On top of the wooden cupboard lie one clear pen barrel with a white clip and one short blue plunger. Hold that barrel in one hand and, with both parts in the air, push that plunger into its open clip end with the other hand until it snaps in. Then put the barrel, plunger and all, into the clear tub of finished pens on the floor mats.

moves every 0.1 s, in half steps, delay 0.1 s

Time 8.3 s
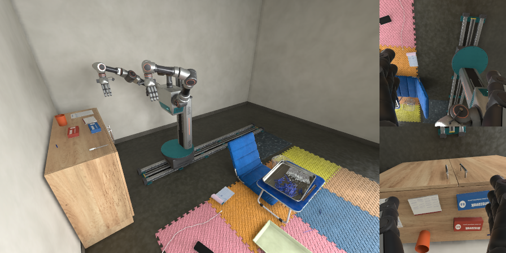C528 R301608633500600500555500417126t500425645i523574647m500574647r477574647e341583699 L420599569500600500445500583126t500576645i523426647m500426647r477426647e499565578

hold
Li500498499r500498499
Li500490495r500490495
Li500486493r500486493
Li500481489r500481489
Li500485491r500485491
Li500488492r500488492
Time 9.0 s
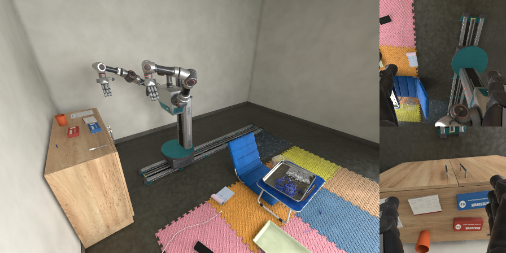C528 R301608634500600500555500417126t500425645i523574647m500574647r477574647e341583699 L420599569500600500445500583126t500576645i523407636m500426647r477407636e499565578

Li500491493r500491493
hold
hold
Ri500503499r500503499
Ri500511495r500511495
Ri500520489r500520489
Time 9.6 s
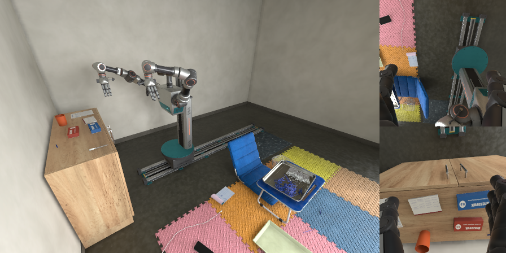C528 R301608634500600500555500416126t500425645i523575646m500574647r477575646e341583699 L420599569500600500445500583126t500576645i523398629m500426647r477398629e499565578

Ri500519489r500519489
Ri500516489r500516489
Ri500511491r500511491
Ri500507494r500507494
hold
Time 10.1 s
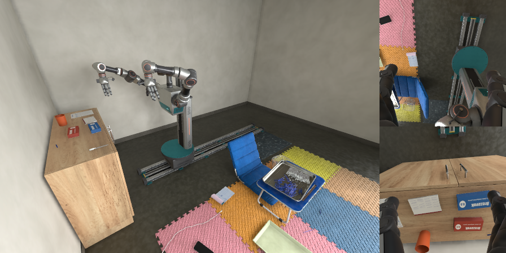C528 R301608634500600500555500416126t500424645i523601630m500574647r477601630e341583699 L420599569500600500445500583126t500576645i523398629m500426647r477398629e499565578

hold
B503500504
B512500514
B525500527
B537499540
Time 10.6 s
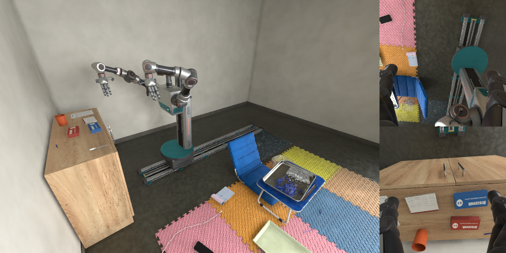C528 R300607625500600499558500419126t500424645i523602629m500574647r477602629e337583691 L422599566500600500442500581126t500576645i523398629m500426647r477398629e500565577

B547498551
B555496560
B560493566
B562490569
B562486569
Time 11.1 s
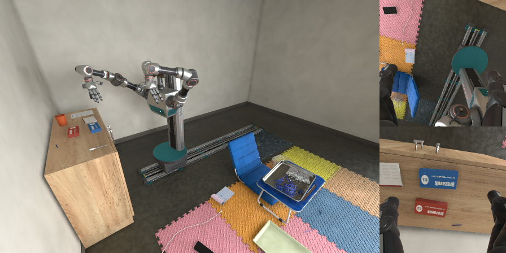C528 R295608576500600500575500434126t500424645i523602629m500574647r477602629e317583649 L427599545500600500425500566126t500576645i523398629m500426647r477398629e501565575

B559483566
B553483561
B545483554
B535484544
B525488531
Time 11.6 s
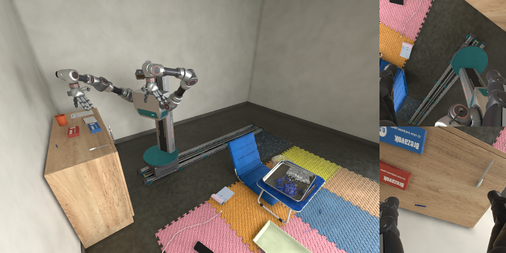C528 R297608532500600500588500453126t500424645i523602629m500574647r477602629e302583610 L432599532500600500412500547126t500576645i523398629m500426647r477398629e498565578

B514493518
hold
hold
hold
hold
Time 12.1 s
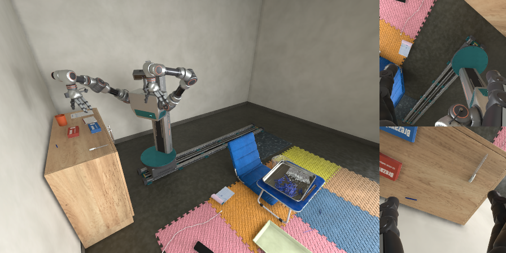C528 R298607529500600500589500455126t500424645i523602629m500574647r477602629e301583605 L433599532500600500411500545126t500576645i523398629m500426647r477398629e498565579

hold
hold
hold
hold
hold
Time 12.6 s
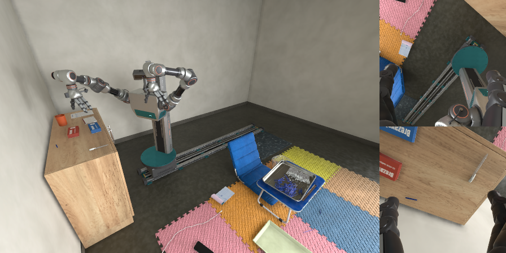C528 R298608529500600500589500455126t500424645i523602629m500574647r477602629e301583605 L433599532500600500411500545126t500576645i523398629m500426647r477398629e498565579

R505506497500502500500t500502500m500499500
R512514495500506500500t500507500m500493500
R522526490500510500500t500512500m500488500
R529536486500514500500t500511500m500489500e496508496
R534542482500516500500t500509499m500490499
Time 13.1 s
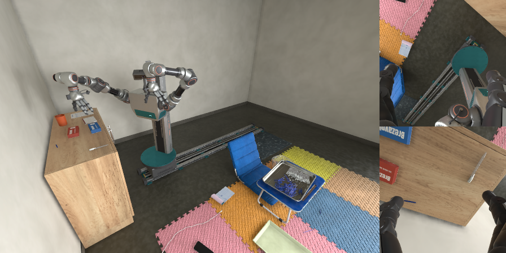C528 R302613527500600500586500449109t500435646i523602629m500562647r477602629e300584605 L433599532500600500411500545126t500576645i523398629m500426647r477398629e498565579

R537546482500518500500t500507499m500489499
R539544484500518500500t500506500m500489500
R536544484499518499500t500506500m500488500
R536544484499518499500t500507500m500488495
R537546482500518500500t500508500m500488491
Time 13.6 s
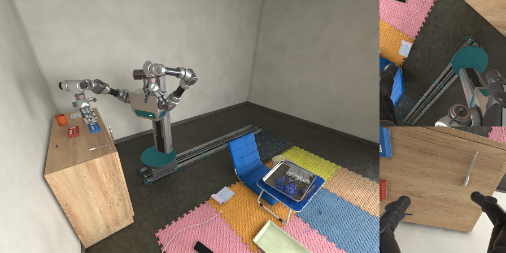C528 R312625522500600500576500435082t500444645i523602629m500544645r477602629e301586603 L433599532500600500411500545126t500576645i523398629m500426647r477398629e498565579

R537544482500518500500t500509500m500487485
R537544482500516500500t500509498m500489489
R537544482499516499500t500509495m500490494
R537546482499518499500t500510491m500490498
R536548484500518500500t500510488m500489499
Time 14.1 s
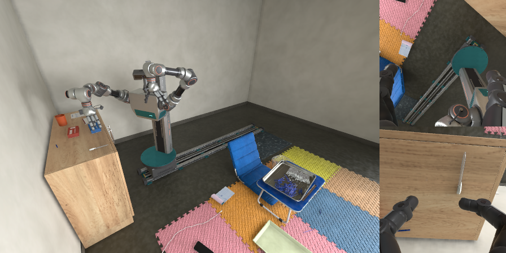C528 R323638517500600500564500423050t500458641i523602629m500526631r477602629e305591598 L433599532500600500411500545126t500576645i523398629m500426647r477398629e498565579

R536552484500514500500t500512488m500494499
R537560482500512500500t500510492m500495500
R536568484500510500500t500508496m500497500e510540480
R536572484500508500500t500506499
R530570484499508499500t500505501
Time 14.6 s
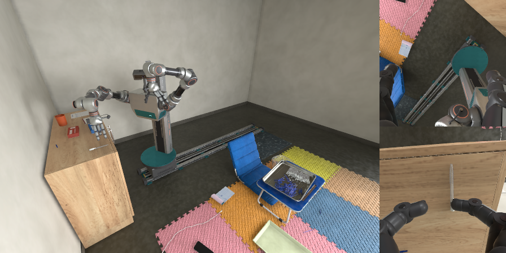C528 R333655513500600501554501416027t500473628i523602629m500518631r477602629e310601593 L433599532500600500411500545126t500576645i523398629m500426647r477398629e498565579

R523554489t500507501
R515534495500502500500
R507514495t500505500
R501504499t500501499i500500501m500497499r500500501
Rt500501499i500501500m500501500r500501500
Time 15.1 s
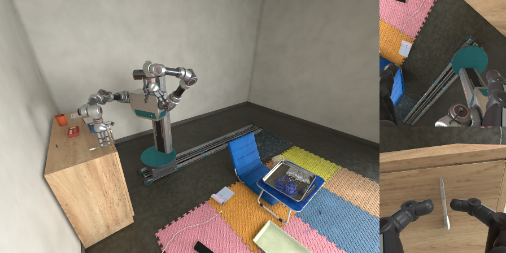C528 R336663511500600500552500415020t500479629i523603629m500517631r477603629e312605591 L433599532500600500411500545126t500576645i523398629m500426647r477398629e498565579

Rt500501499i500499501m500498499r500499501
R499502499i500499500m500501500r500499500
R487520491499498499500t500501500
R475540483499494499500i500501499r500501499
R475548483
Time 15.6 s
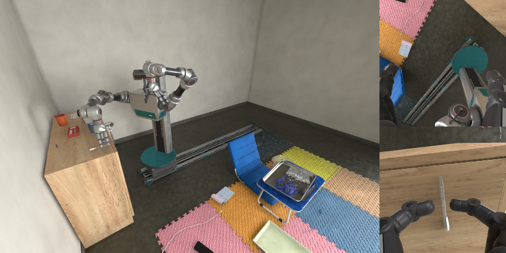C528 R334667509500600500554500416019t500480629i523602629m500517630r477602629e311608590 L433599532500600500411500545126t500576645i523398629m500426647r477398629e498565579

R484546488500496500500
R493534493
R499524499e494518497
R500512500
hold
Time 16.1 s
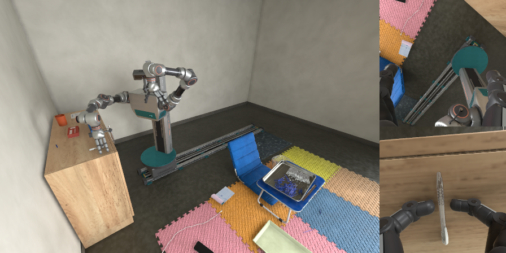C528 R331676508501600500556500417019t500480629i523603629m500517630r477603629e310614588 L433599532500600500411500545126t500576645i523398629m500426647r477398629e498565579

hold
hold
R500502500
R500506500
R500510500
R500510500
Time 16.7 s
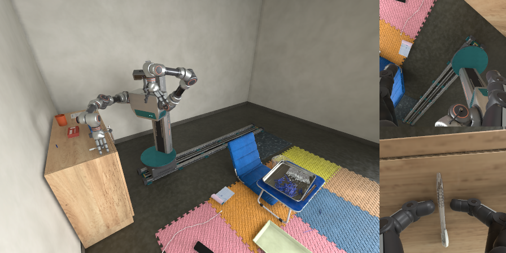C528 R331676508500600500556500417019t500481628i523603629m500517630r477603629e310615588 L433599532500600500411500545126t500576645i523398629m500426647r477398629e498565579

R500500500
Rt500500501m500500501
hold
hold
hold
hold
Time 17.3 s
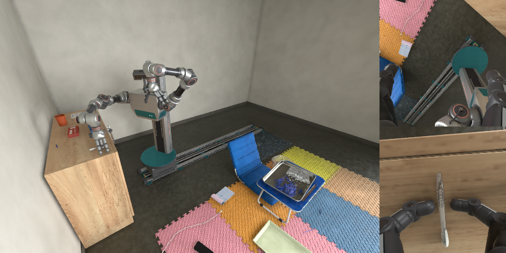C528 R331676508500600500556500417019t500481629i523603629m500517631r477603629e310615588 L433599532500600500411500545126t500576645i523398629m500426647r477398629e498565579

Rt500503500m500497500
Rt500505500m500495500
R500502500
Rt500504500m500495500
R500504500t500503500m500495500
Rt500503500m500495500
Rt500503500m500495500
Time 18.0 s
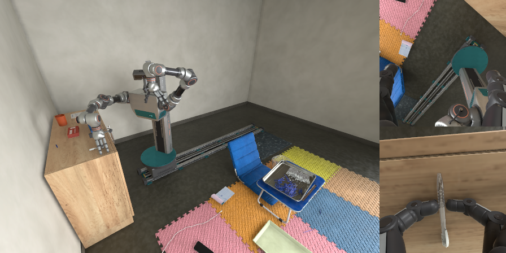C528 R331676508500600500556500417006t500486628i523603629m500510630r477603629e310615588 L433599532500600500411500545126t500576645i523398629m500426647r477398629e498565579

Rt500499500m500499500
Rt500501499i500496504m500496498r500496504
R500502500i500494505m500496497r500494505
Rt500503499i500494505m500495498r500494505
Ri500494505r500494505
Ri500494505r500494505
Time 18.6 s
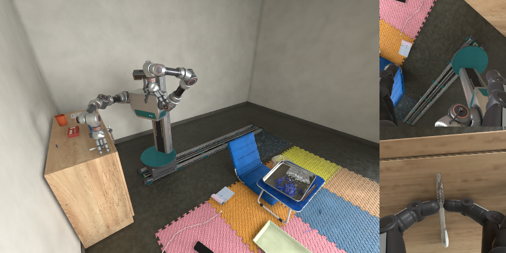C528 R331676508501600499556499417004t500487628i523599632m500508630r477599632e309614588 L433599532500600500411500545126t500576645i523398629m500426647r477398629e498565579

Ri500494505r500494505
Rt500503498i500494505r500494505
Ri500495503r500495504
R497496500i500498501r500498501
R499488501t500504499i500499500m500495498r500499500
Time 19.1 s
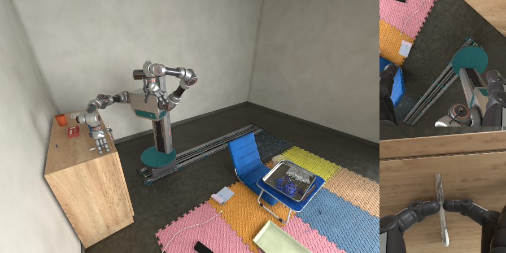C528 R331675508501600499556499417002t500487628i523595635m500508630r477595635e309614589 L433599532500600500411500545126t500576645i523398629m500426647r477398629e498565579

R500480500i500497502m500494497r500501499
R500472500t500505498i500497502m500493496
R500464500t500505497m500492495
R501462501t500506497m500491495
R501476501i500498501m500490495r500503498
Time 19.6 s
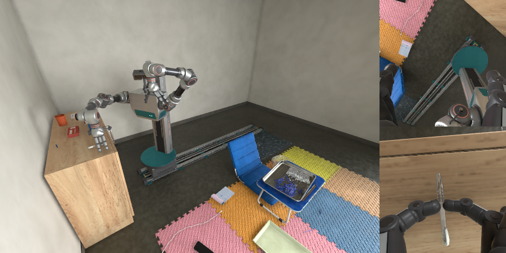C528 R331667508501600500555499417002t500488629i523592637m500508630r477593637e311611589 L433599532500600500411500545126t500576645i523398629m500426647r477398629e498565579

R500492500
Rt500507496i500498502m500488493r500502498
hold
R501496501t500508495i500497502m500487491r500499500 Lt500497500m500504500
R503480503i500498501r500495503 Lt500491500m500509500
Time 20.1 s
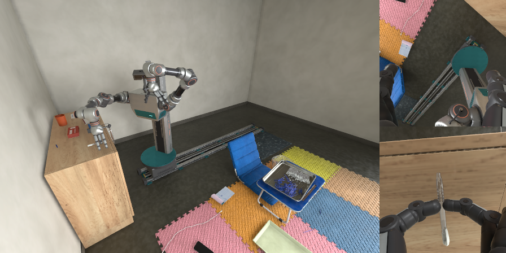C528 R331666508500600500556500417002t500488629i523590639m500508631r477594636e311611589 L433599532500600500411500545126t500575645i523398629m500426647r477398629e498565579

R503460505t500509494i500498501m500486490r500493504 Lt500488500m500512500
R505438510i500497501m500485490r500493504 Lt500489500m500511500
R505420512t500510494i500496502m500484489r500494504 Lt500492500m500511500
R506414514 Lt500494500m500511500
R506418514t500511493i500497502m500483488r500496502 Lt500494499m500511499
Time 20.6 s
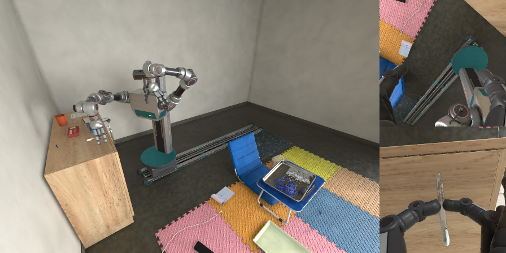C528 R332651510501600499556499417001t500488629i523585641m500508631r477586641e313603591 L433599532500600500411500545100t500561646i523398629m500444647r477398629e498565579

R503434511 Lt500494499m500511499
R503454508i500497502m500482487r500497501 Lt500493499m500512493
R502476504t500512492i500497501m500481486r500497501 Lt500492500m500513489
Lt500491500m500513486
Ri500497501m500480485r500498502 Lt500491497m500511490
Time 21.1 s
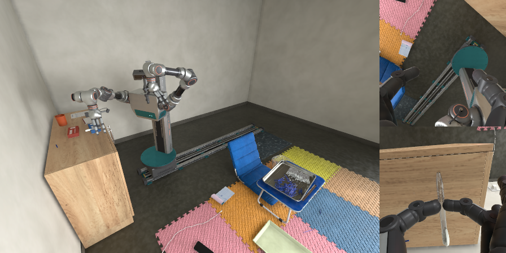C528 R333638512501600500556499417001t500488629i523580644m500508631r477581643e316599592 L433599532500600500411500545070t500552645i523398629m500464638r477398629e498565579

Lt500490494m500510495
Lt500491491m500509499
Lt500490488m500505500 B500500498
Lt500489489m500505500 B500500491
Lt500491493m500505500 B500500480
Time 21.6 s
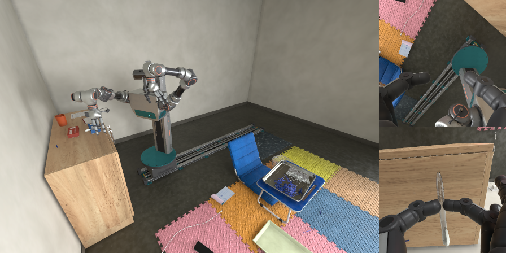C528 R333638513500600500555500417001t500488629i523579644m500508631r477579645e316599593 L433599532500600500411500546041t500536634i523398629m500477631r477398629e497565578

Lt500493497 B500500469
Lt500494500m500503500 B500500460
Lt500494501 B500500452
Lt500494500 B500500444
Lt500495500 B500500436
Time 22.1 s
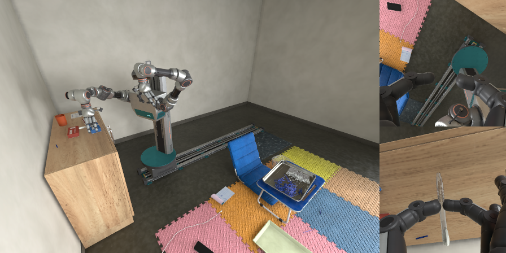C528 R312638523500600500543500410001t500488629i523579644m500508631r477579645e305599607 L414599528500600500418500558025t500525629i523398629m500482631r477398629e482565563

Lt500495500 B500500430
Lt500500499m500502499 B500500426
Lt500498498i500503502m500506497r500503502 B500500423
Lt500500499i500499500m500501499r500499500 B500500421
Lt500498500m500498501 B500500420
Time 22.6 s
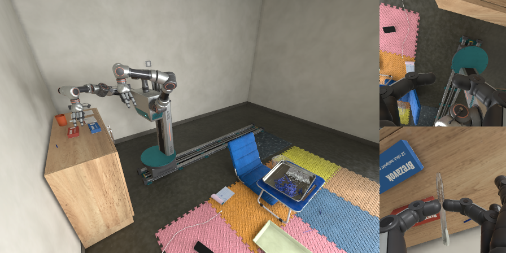C528 R274638556500600499513499401001t500488629i523579644m500508631r477579645e293599635 L372599530500600500440500580017t500521628i523399631m500486629r477399631e451565544

B500500421
B500500424
B500500428
B500500433
B500500439
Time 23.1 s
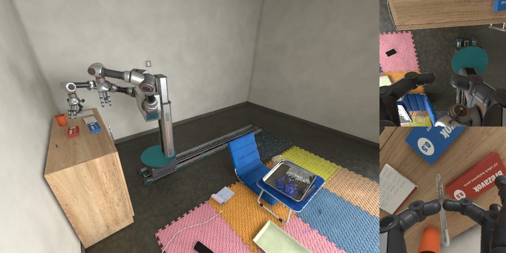C528 R250638592500600499488499401001t500488629i523579645m500508631r477579645e290599666 L339599541500600500462500593019t500520629i523398629m500483631r477398629e415565534

B500500446
B500500454
B500500463
B500500473
B500500483
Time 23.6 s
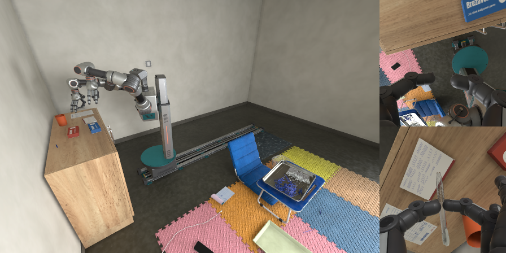C528 R240638619500600499470499405001t500488629i523579645m500508631r477579645e292599683 L318599554500600500479500598019t500520629i523398629m500483631r477398629e394565533

hold
hold
hold
hold
hold
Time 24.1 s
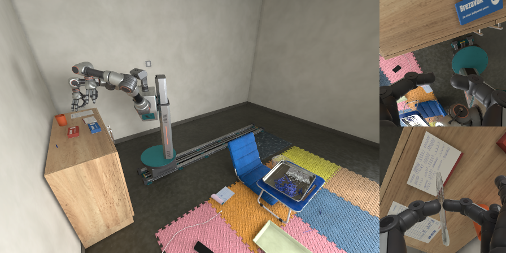C528 R239638622500600500468500405001t500488629i523579645m500508631r477579645e292599684 L316599555500600500481500598019t500520629i523398629m500483631r477398629e393565533

R503500508499492499500
R508500518494480497500 L497502497
R513500533488462495500 L494504497
R518500543483448495500 L493504499
R521500546480440495500 L491504498
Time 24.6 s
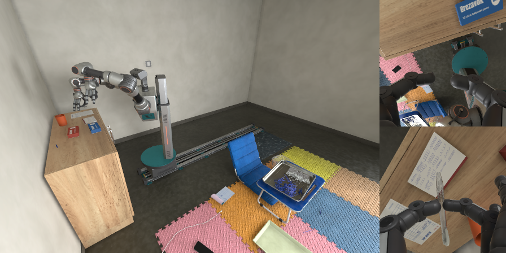C528 R242638627503600494488494401001t500488629i523579645m500508631r477579645e288594699 L315600555500600500481500598019t500520629i523398629m500483631r477398629e392565533

R524500545479438497500 L491504495
R525502541477438498500 L491506495
R523502540476438500500 L491506495
R522502538476438503500 L491506495
R522502538475438504500 L491506495
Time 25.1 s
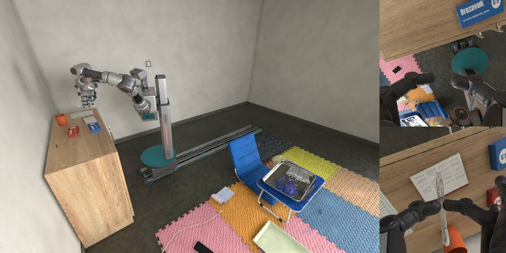C528 R248638638512597477545475414001t500488629i523579645m500508631r477579645e284596724 L313601553500600500481500598019t500520629i523398629m500483631r477398629e390566533

R523502537473438506500 L493506496
R523504537471440509500 L491506498
R523502540471442512500 L490504496
R523502540471442512500 L491504495
R523502537470444513500 L493506496
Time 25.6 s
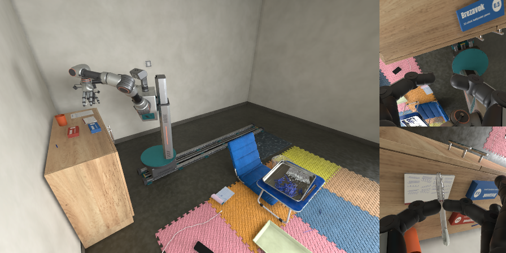C528 R255639648520590462585464461001t500488629i523579645m500508631r477579645e282606743 L310602552500600500481500598019t500520629i523398629m500483631r477398629e388566532

R522504533471450514500 L493506496
R516502525479464511500 L494504497
R509502516486476506500 L497502497
hold
hold
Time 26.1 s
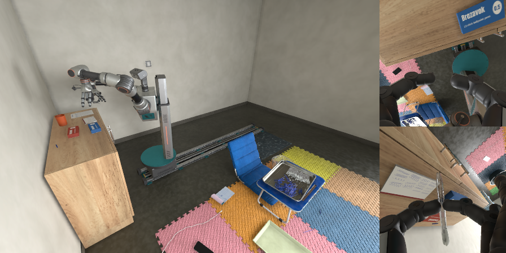C528 R260639655527584452595470500001t500488629i523579645m500507631r477579645e283613753 L309604552500600500481500598019t500520629i523398629m500483631r477398629e388566532

R500498500500500500500
hold
R500500500
L500500497500498500500
L501500490500494503500
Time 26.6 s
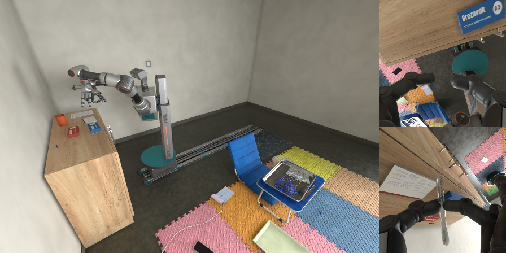C528 R260639655527584452595470500001t500488629i523579645m500507631r477579645e283613753 L309604551500600500481500598019t500520629i523398629m500483631r477398629e388566532

L505498480502486504500
L510498468502478507500
L513500458502472510500
L516502450503464511500e542514486
Re501492501 L518502441506458514500e547516486
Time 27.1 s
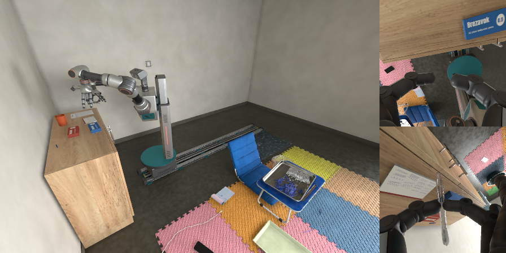C528 R259639655527584452595469500001t500488629i523579645m500507631r477579645e283613753 L311604543494600501463496593019t500520629i523398629m500483631r477398629e395569529

L520506432508452515500e553524480
L524512425511446515500e554532476
L525518421512440516500e555540474
L527526419515438516500e557548473
L526534416519436517500e556558470
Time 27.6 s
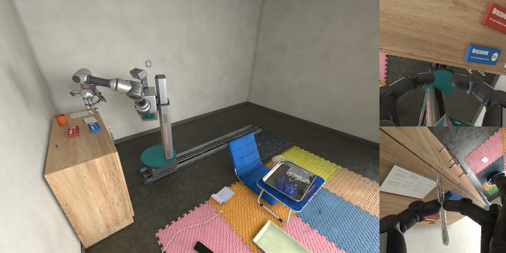C528 R260639655527584452595469500001t500488629i523579645m500507631r477579645e283612753 L317607524478597505424480562019t500520629i523398629m500483631r477398629e410579522

L522544418525434517500e552564469
L517554424529432515500e545570471
L512562433532436512500e538578470
L510562444533444511500e528584469
L503562457534456507500e514584469
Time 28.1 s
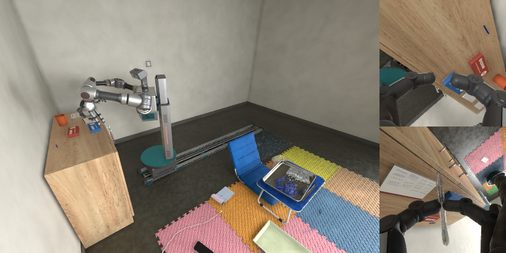C528 R259639655527584452595469500001t500488629i523579645m500507631r477579645e283612753 L322622502458590512409458494019t500520629i523398629m500483631r477398629e422600513

L494562471536464505500e500586470
L482566484537468501500e486586471
L470570497537472495500e472586472
L459570509535478491500e456576474
L446562521535482488500e439570475
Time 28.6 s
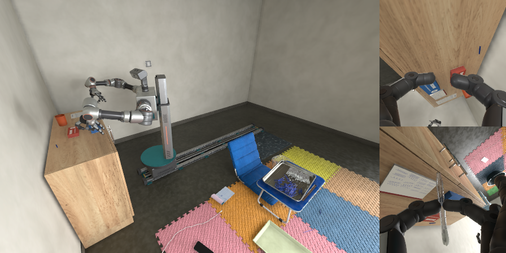C528 R260639655527584452595470500001t500488629i523579645m500507631r477579645e283612753 L317638499452583528416466458019t500520629i523398629m500483631r477398629e417623506

L437554535532484485500e431560478
L429542546526488483500e420546485
Re501498499 L425530554519490482500e414532491
L424518558515492481500e412518494
Re500500500 L424504564510492480500e409500499
